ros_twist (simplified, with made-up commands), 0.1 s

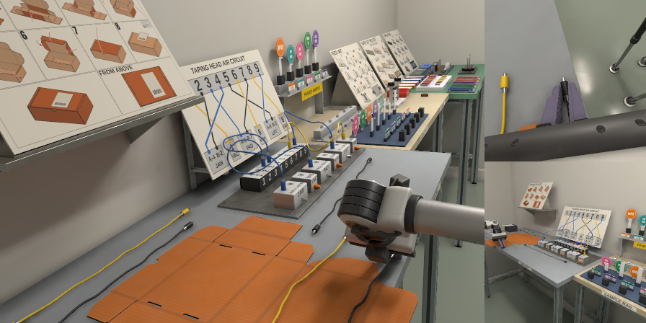R 576 174 16, -3 -71 -71, -100 5 0, 11. Base. Camera 405 953 458, 50 -81 -30, -86 -50 -9

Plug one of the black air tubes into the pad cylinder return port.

twist: {linear: {x: 0.000, y: 0.000, z: 0.000}, angular: {x: 0.00, y: 0.00, z: 0.00}}
gripper: {position: 0.000}
cmd_vel: {linear: {x: 0.000, y: 0.000}, angular: {z: 0.00}}
